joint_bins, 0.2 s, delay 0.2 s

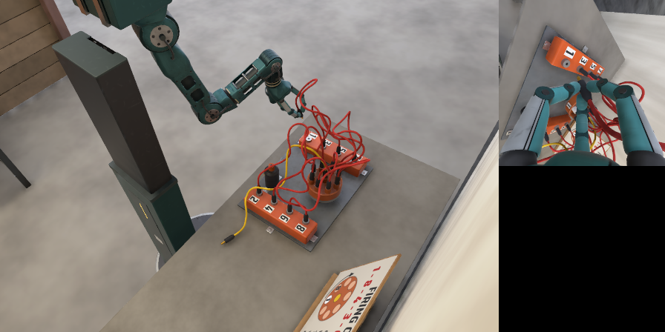R joints 20 10 108 5 -110 60, 450 -202 191, 24 -60 -76, 7 -77 63, 11, tips 0 -12 152, 15 9 151, -10 6 148. Torso joints 839. Base. Camera -409 -846 1180, 43 48 -77, 67 -73 -8

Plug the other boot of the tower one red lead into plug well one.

132 149 85 133 133 151 0 128 128 128 128 128 128 128 128 128 128 128 128 128
